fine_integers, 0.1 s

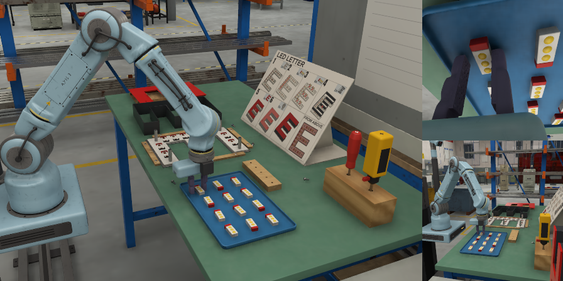R 488 -224 19, 1 0 -100, 100 7 1, 25. Base. Camera 124 -1144 622, 35 83 -42, 92 -39 1
48775,-22423,1930,21347,22964,66,2523,0,0,0

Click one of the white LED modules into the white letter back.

48853,-22470,1938,21346,22957,66,23,1,13,0
